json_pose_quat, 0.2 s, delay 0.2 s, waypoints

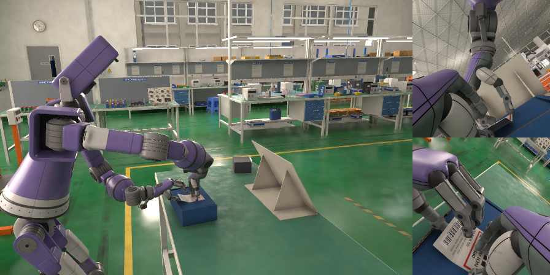R 549 -49 91, 0 -9 -100, -1 100 -9, 28, tips 15 24 124, 21 66 124, 4 68 124, -13 70 122. L 493 -35 102, 82 2 -57, -57 -1 -82, 26, tips 15 -25 124, 21 -66 125, 4 -66 125, -13 -66 122. Base. Camera 192 -1287 691, 31 92 -24, 95 -33 -2
{"right": {"position": [0.549, -0.049, 0.091], "rotation": [0.001, 0.007, -0.999, 0.046], "gripper": 0.028, "thumb": [0.015, 0.024, 0.124], "index": [0.021, 0.066, 0.124], "middle": [0.004, 0.068, 0.124], "ring": [-0.013, 0.070, 0.122]}, "left": {"position": [0.493, -0.035, 0.102], "rotation": [0.330, -0.634, 0.619, -0.324], "gripper": 0.026, "thumb": [0.015, -0.025, 0.124], "index": [0.021, -0.066, 0.125], "middle": [0.004, -0.066, 0.125], "ring": [-0.013, -0.066, 0.122]}, "base": [0.000, 0.000, 0.000]}

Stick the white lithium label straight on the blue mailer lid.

{"right": {"position": [0.549, -0.052, 0.084], "rotation": [-0.001, 0.007, -0.999, 0.053], "gripper": 0.034, "thumb": [0.015, 0.024, 0.125], "index": [0.021, 0.074, 0.126], "middle": [0.004, 0.070, 0.126]}, "left": {"position": [0.464, -0.036, 0.104], "rotation": [0.328, -0.631, 0.624, -0.326], "gripper": 0.028, "thumb": [0.015, -0.023, 0.124], "index": [0.021, -0.067, 0.125], "ring": [-0.013, -0.067, 0.122]}}
